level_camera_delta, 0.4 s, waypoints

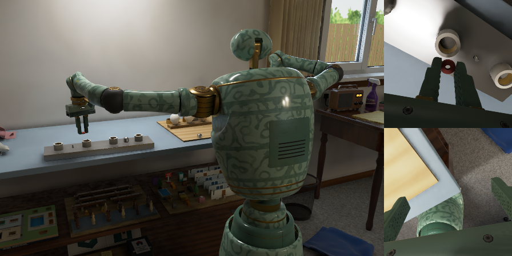R 450 351 1789, -1 100 0, 100 1 8, 110. L -470 424 1390, 2 100 2, -77 2 -64, 18. Base. Camera 522, 0 28 96, 100 -1 0

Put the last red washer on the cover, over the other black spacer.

R500500500501501499501 L456528478499494501482 B500500499
